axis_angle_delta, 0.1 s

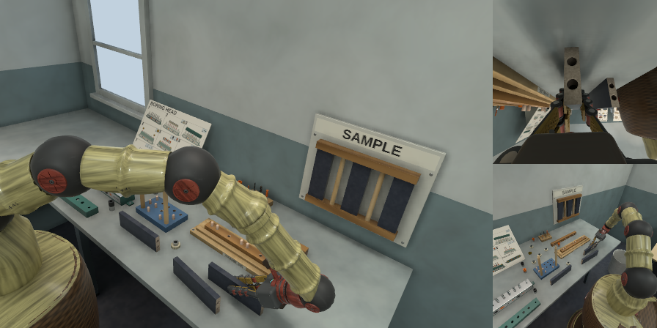R 391 -428 40, 16 81 -57, -98 19 0, 15. Base. Camera -219 -688 812, 80 35 -48, 44 -89 9

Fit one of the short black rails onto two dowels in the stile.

position: 0.0 -0.1 1.1; rotation: -0.96 0.28 0.00 1.1; gripper: 0.0
base: 0.0 0.0 0.0
